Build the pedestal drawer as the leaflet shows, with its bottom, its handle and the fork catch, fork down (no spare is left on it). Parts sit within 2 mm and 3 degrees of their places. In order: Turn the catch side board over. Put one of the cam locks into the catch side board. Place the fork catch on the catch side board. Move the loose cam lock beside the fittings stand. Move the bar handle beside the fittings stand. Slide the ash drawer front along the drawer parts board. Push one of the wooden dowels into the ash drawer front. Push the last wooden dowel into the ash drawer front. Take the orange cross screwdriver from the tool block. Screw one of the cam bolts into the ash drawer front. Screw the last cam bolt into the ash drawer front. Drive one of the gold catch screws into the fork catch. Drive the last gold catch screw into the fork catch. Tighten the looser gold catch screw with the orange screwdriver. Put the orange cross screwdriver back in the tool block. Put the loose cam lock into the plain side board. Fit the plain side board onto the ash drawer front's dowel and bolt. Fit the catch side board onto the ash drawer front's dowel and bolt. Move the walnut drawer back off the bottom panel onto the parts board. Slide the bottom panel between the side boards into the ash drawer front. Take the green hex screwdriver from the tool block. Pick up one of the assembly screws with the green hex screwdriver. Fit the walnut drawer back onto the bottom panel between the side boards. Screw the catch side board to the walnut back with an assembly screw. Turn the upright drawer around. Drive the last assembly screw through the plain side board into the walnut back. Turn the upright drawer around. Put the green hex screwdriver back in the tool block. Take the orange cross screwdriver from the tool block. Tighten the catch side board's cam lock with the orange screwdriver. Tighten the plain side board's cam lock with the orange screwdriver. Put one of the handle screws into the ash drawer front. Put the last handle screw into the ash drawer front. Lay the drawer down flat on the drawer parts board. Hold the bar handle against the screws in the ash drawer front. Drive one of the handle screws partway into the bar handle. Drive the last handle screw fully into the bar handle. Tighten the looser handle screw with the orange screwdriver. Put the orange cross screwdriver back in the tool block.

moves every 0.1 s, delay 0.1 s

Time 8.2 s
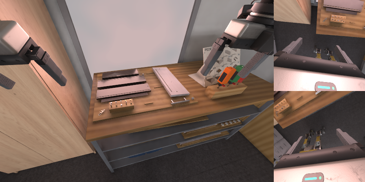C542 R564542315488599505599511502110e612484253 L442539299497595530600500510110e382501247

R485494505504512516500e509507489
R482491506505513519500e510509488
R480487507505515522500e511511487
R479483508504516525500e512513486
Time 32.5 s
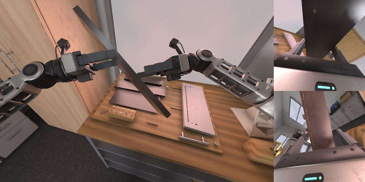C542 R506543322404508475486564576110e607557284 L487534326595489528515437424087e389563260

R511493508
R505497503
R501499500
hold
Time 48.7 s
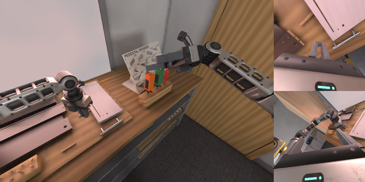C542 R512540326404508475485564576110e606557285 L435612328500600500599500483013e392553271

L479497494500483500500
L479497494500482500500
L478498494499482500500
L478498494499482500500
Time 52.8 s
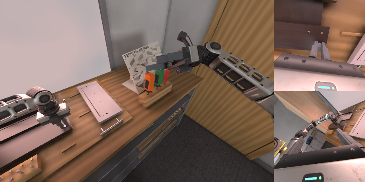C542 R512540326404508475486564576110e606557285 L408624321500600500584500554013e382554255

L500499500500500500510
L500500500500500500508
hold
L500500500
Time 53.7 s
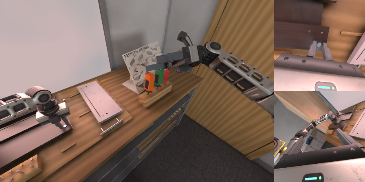C542 R512540326404508475486564576110e606557285 L408623321500600500584500554021e382554255

L499495500
L499496500
hold
hold
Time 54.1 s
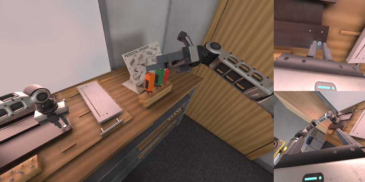C542 R512540326404508475486564576110e606557285 L408621320500600500584500554021e381553255

L500500500500500500479
hold
hold
hold
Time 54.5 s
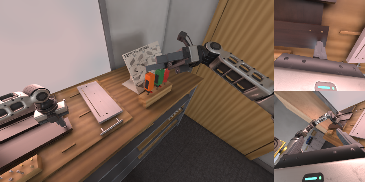C542 R512540326404508475486564576110e606557285 L408621320500600500584500554000e381553255

hold
L500502499
L500504499
L500506500
L500507501
L500507500
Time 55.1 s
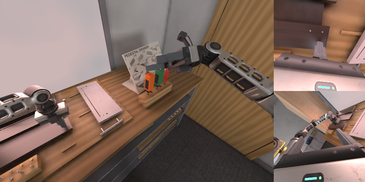C542 R512540326404508475486564576110e606557285 L408623320500600500584500554000e382553255

L500505500
L500504500
hold
hold
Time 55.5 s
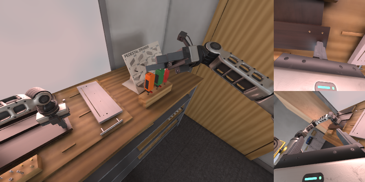C542 R512540326404508475485564576110e606557285 L408625321500600500584500554000e382554255

L500494500
L500486500
L498478500504500500500
L494476501508499501500
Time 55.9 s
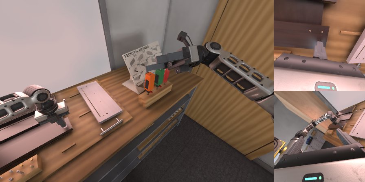C542 R512540326404508475486564576110e606557285 L408621320500600501584500554000e382553255

L491481502512499502500
L489488502516499503538
L488492502518499503500
L488492502518499503500
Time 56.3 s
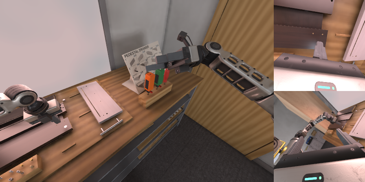C542 R512540326404508475485564576110e606557285 L404613321496598521584491554013e377549246

L487492502517499503500
L487492501517499503500
L488492501518499503500
L488492501518499503500
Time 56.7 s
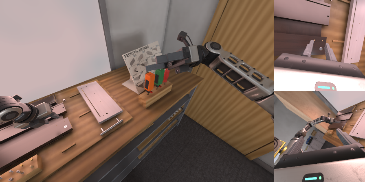C542 R512540326404508475485564576110e606557285 L398610322491588546584481552038e373544235

L487491501518499503500
L487491501518499503500
L487491500518498503500
L487490500517497503500
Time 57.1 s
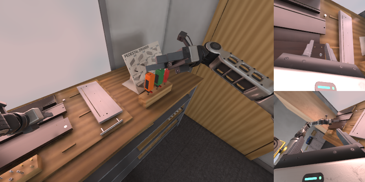C542 R512540326404508475485564576110e606557285 L392605322486569571584470546038e372537224

L486489500517495501500
L485489499516493500500
L485489499516492500500
L484488499517491500500
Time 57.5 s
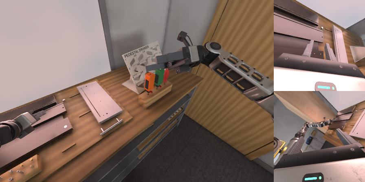C542 R512540326404508475485564576110e606557285 L387601322479553582581462545038e372535221

L484488499517492499500
L484488499517492499500
L484488498516491499500
L485489497516492499500
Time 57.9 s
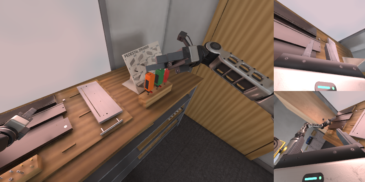C542 R512540326404508475486564576110e606557285 L380596321469531590574449544038e372535221

L486489495516491499500
L487491493515491498500
L492494493510494498500
L497497494505496499500
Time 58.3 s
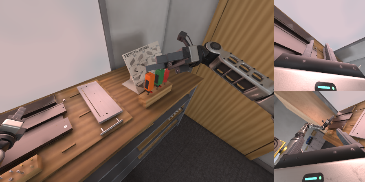C542 R512540326404508475486564576110e606557285 L374592318458512590568438540038e372537222

L498498494503496499500
L499499495503496498500e501504499
L501500496504497498500e501507499
Re499501500 L501500496504498498500e502513490
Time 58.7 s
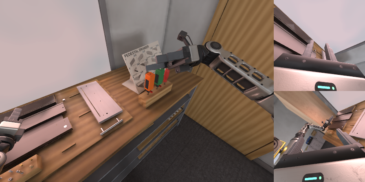C542 R512539326404508475486564576110e606557285 L373590316453507588564434540038e372538221

L497498493504497498500e503513485
L493499485506493497500e506523474
L489498474510488495500e509530465
L485496465513484493500e514536457
